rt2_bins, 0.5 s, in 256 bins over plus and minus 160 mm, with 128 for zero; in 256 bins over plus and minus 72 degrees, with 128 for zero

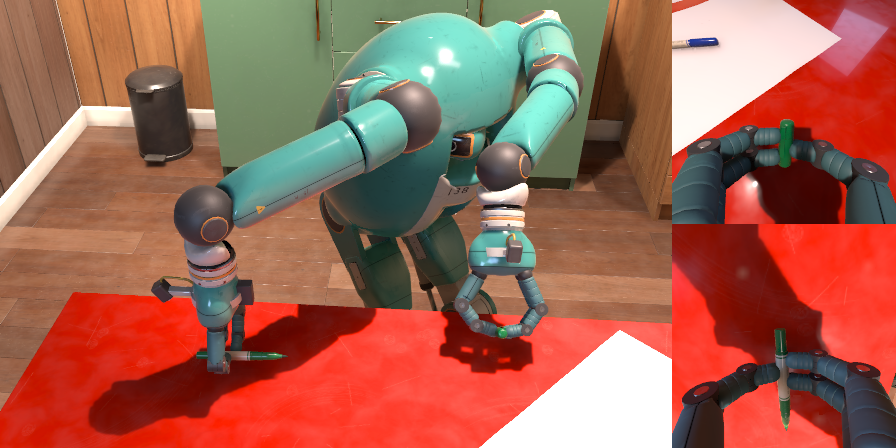R 309 -681 26, 0 0 -100, -75 66 0, 4, tips 0 -12 129, 12 9 130, -12 9 130. L 530 -380 38, 46 -43 -78, -67 -74 1, 6, tips 0 13 128, 12 -10 130, -12 -10 130. Camera 975 -1006 748, -65 50 -57, 63 78 -2

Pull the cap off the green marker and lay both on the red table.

0 120 118 111 128 128 128 255 128 128 128 128 128 128 128 128 128 128 128 118 129 128 128 255 128 128 128 128 128 128 128 128 128
